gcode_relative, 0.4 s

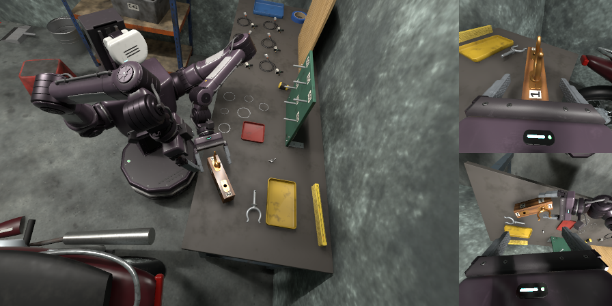R 504 -1 266, 18 40 -90, -91 42 1, 110. L 503 94 55, 89 -26 -36, -28 -96 1, 104. Camera 797 -150 836, -34 36 -87, 60 80 9

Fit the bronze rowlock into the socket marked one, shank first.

T1 G91 G1 X-0.8 Y0.8 Z0.2
T2 G91 G1 X-30.7 Y13.9 Z41.4 A0.0 B0.0 C-6.3 S109.6
